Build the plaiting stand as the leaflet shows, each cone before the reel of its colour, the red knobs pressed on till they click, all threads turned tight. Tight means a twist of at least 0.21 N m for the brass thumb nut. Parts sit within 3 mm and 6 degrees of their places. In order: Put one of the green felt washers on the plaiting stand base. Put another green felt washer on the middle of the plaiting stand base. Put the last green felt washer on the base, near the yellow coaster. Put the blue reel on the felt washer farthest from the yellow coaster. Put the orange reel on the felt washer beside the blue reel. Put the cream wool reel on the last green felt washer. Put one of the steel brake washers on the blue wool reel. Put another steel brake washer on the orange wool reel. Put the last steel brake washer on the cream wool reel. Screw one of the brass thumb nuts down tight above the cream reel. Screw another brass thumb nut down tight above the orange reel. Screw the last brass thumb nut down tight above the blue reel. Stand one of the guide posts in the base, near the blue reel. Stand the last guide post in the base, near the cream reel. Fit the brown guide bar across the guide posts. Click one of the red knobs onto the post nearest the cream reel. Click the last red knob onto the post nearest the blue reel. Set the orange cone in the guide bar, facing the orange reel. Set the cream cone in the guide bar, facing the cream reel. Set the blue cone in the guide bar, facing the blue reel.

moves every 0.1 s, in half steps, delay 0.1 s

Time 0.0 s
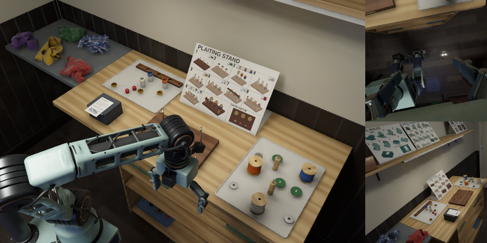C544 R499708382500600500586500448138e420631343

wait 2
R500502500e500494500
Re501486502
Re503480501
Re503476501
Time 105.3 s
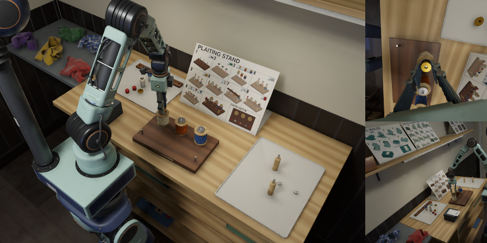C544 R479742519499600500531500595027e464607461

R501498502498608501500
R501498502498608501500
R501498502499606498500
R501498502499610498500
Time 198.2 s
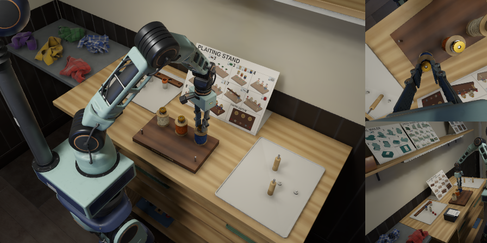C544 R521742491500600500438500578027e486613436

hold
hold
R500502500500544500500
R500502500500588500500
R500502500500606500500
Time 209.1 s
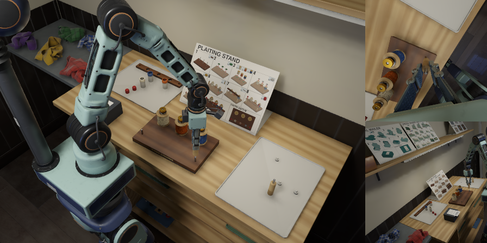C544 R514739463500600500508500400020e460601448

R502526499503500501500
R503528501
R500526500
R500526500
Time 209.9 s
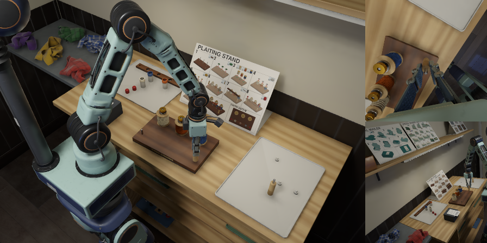C544 R514750463499600501508501400020e469606451

hold
hold
hold
R500500500501500502512
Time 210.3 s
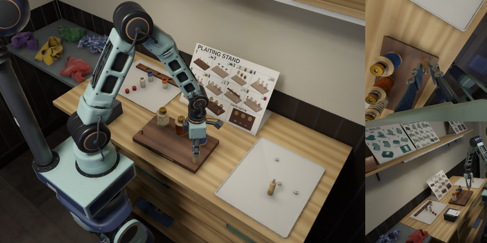C544 R514751463500600501508501400020e469606451

hold
R500500500500500500500
hold
hold
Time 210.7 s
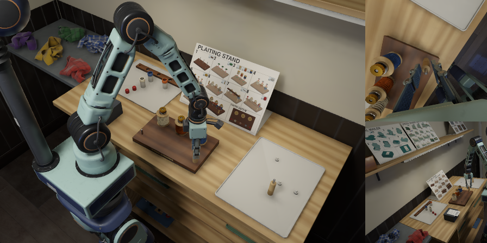C544 R514751463499600501508501400032e470606451

hold
R500490500
R500470500
R507446497
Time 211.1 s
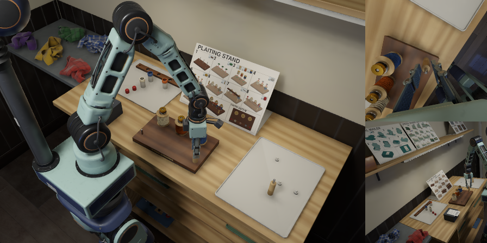C544 R514748463499600501508501400032e467605450

R520424491
R547430478500498500500
R580456462
R605484449498496501503
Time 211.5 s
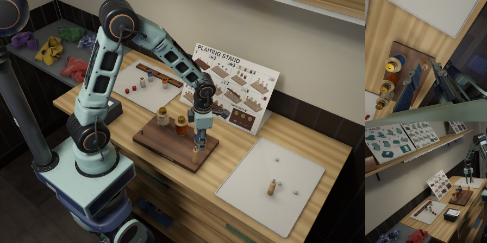C544 R521735460500600501509501400032e462601446

R614500445498496501500
R616506445500496500500
R615508443499496498500
R615508443
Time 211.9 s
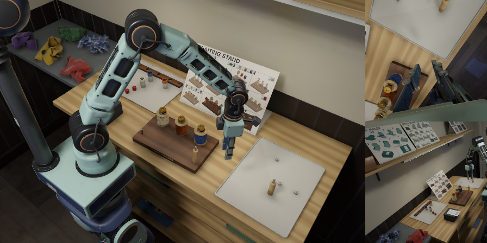C544 R546734448498600501512501401035e476608445

R617508444498496496500
R616508445
R609510445499496498500
R595512453
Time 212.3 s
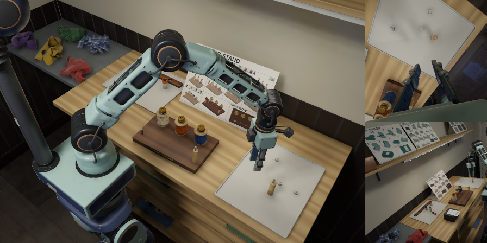C544 R573736435499600500515500401035e497625440

R578518463
R551522476500498496500
R526524489
R510520498
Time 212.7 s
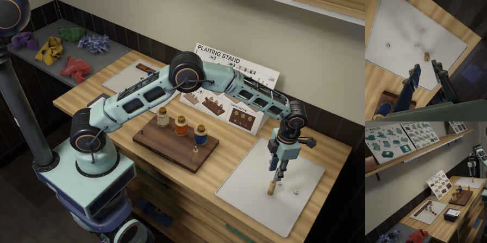C544 R585740429499600500516500401035e505634436

hold
hold
hold
hold
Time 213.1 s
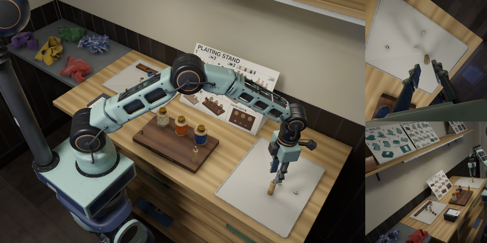C544 R586742429500600500516500401035e506636436

R499520498
R498542494
R498556496
R499556498
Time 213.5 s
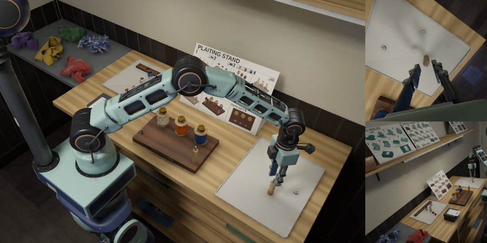C544 R586749428500600500516500401035e508639436

R498544501
R500530500
R500514500
hold
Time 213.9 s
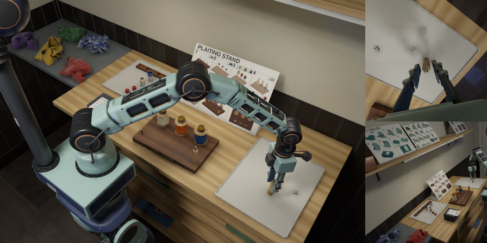C544 R585756428500600500516500401035e509642436

hold
hold
R500500500500500500480
hold
hold
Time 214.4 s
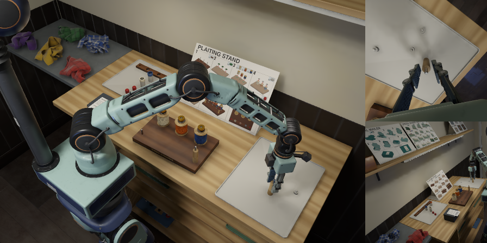C544 R585757428500600500516500401033e509643436

hold
hold
hold
R500488500500500500493
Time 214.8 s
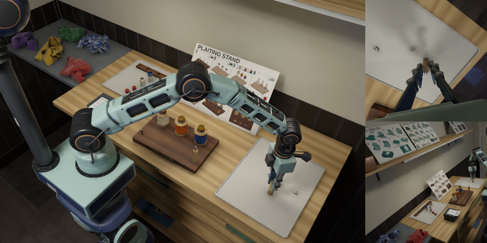C544 R585757428500600500516500401020e509643436

R500468500500500500504
R500440500
R500414500
R496394502
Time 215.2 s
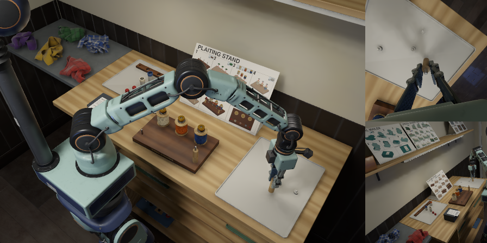C544 R585750428500600500516500401020e507639436

R486386508
R462402523
R430438540499498503500
R405470553
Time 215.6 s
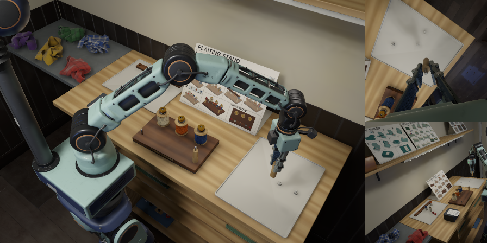C544 R580726431501600500516500401020e495622438

R391490561
R386498563
R386502565501498502500
R388502565
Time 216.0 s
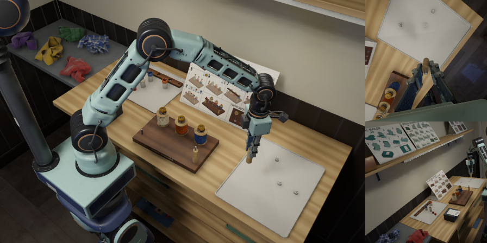C544 R559723443501600500517500401020e481611442

R388502563499498503500
R386500563499498503500
R386502565501498502500
R390502564501498502500
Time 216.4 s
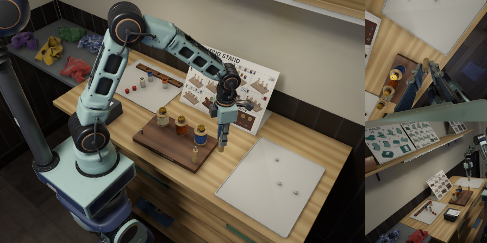C544 R534724457501600500519499402020e464601444

R388502565
R388500563501498502500
R388500563501498502500
R388502563
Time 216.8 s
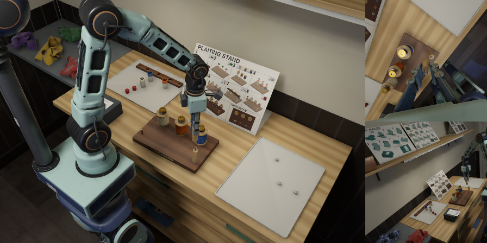C544 R510724471501600500520500402020e450596442

R388502565501498502500
R386502565501496502500
R388500565
R388502565
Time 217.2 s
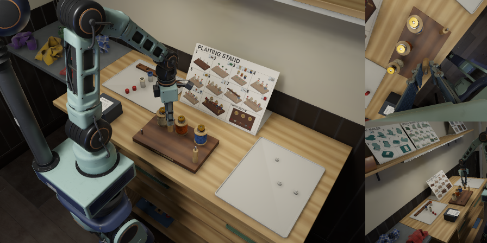C544 R482725486501600500522499402020e438594439

R392506563502498504500
R404520556
R428542541
R452554529
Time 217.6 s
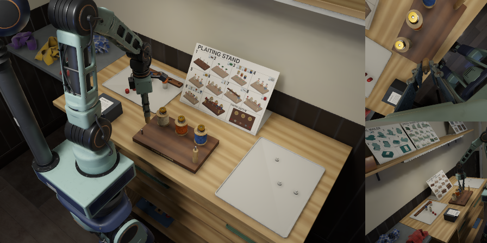C544 R460728499501600500523499403020e437595444

R478550516501498502500
R493538505
R498526501
R500514500
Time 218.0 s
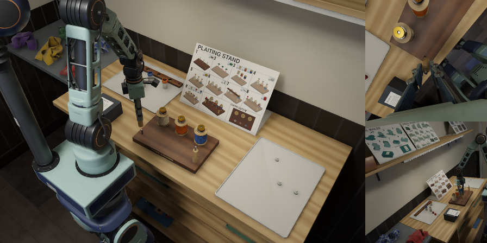C544 R456737502500600500524500403020e439597452

R500506500
hold
hold
R502512504
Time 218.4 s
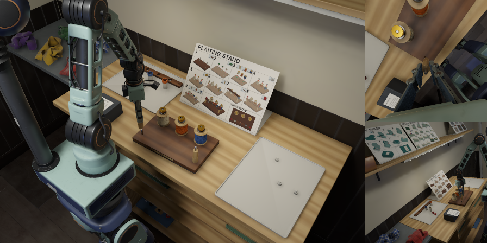C544 R455739502500600500524500403020e440597453

R502524506503500501500
R502528506
R502524504
R499526503
